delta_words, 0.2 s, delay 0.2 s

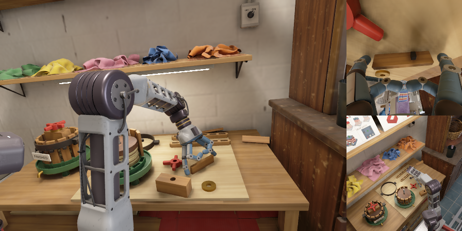R 73 416 683, 38 86 -35, 77 -8 64, 126, tips 18 -76 145, 18 76 147, -18 11 108, -18 -11 108. Base. Camera 458, -3 31 95, 99 11 0

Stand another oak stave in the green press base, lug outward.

R right 1 up 15 away 1t500499500i500501499m500500499r500500500
